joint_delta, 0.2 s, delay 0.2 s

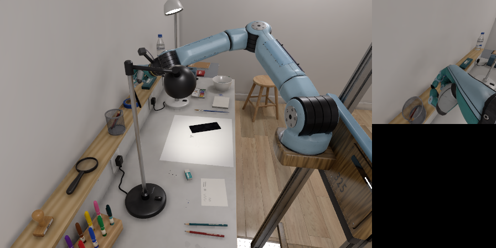R joints 73 70 83 107 48 -53 -46, 894 -317 352, 64 24 -73, 46 -88 11, 0, tips 17 35 106, 19 54 108, 6 45 63, -10 43 56, -22 42 51. Torso joints 699. Camera 490 653 808, 13 -83 -55, -99 -16 0

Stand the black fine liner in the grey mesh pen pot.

R427533547428488473606501t501506497i501495496m500500500r500500500l501499501
